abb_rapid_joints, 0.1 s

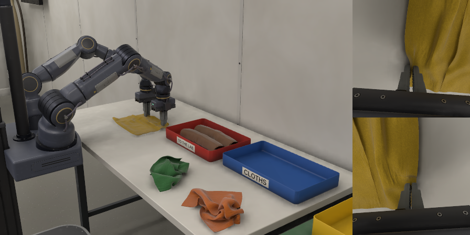R joints -9 65 8 61 -30 62 -62, 610 -74 814, 0 0 -100, 100 0 0, 2. L joints -3 66 15 59 -36 66 -62, 614 97 813, -2 0 -100, -100 0 2, 5. Torso joints 481. Base. Camera -387 -1706 1504, 52 79 -33, 83 -55 -2
T_ROB_R: MoveAbsJ [-8.8,65.1,7.7,60.5,-30.3,62.3,-61.7], vmax, fine, tool0;
T_ROB_R: g_MoveTo 2.1;
T_ROB_L: MoveAbsJ [-3.4,65.7,14.6,58.8,-36.2,66.3,-61.7], vmax, fine, tool0;
T_ROB_L: g_MoveTo 5.1;
Set_torso [480.7];
Set_base [0.0,0.0,0.0];

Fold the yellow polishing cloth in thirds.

T_ROB_R: MoveAbsJ [-8.8,65.3,7.7,60.4,-30.2,62.4,-61.7], vmax, fine, tool0;
T_ROB_R: g_MoveTo 4.0;
T_ROB_L: MoveAbsJ [1.1,67.3,24.2,58.9,-45.5,69.2,-57.9], vmax, fine, tool0;
T_ROB_L: g_MoveTo 6.7;
Set_torso [479.7];
